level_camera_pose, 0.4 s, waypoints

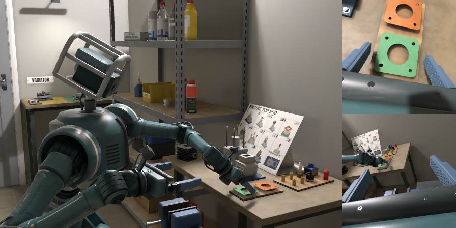R 25 346 987, 78 7 62, 62 9 -78, 110. L 288 574 1485, 64 70 31, 43 1 -90, 100. Base. Camera 612, 0 18 98, 100 1 0
R506587497578507562562509422110 L572644621564570531543501410100 B500500500

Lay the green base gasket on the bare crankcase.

L573646622564570531543500410091
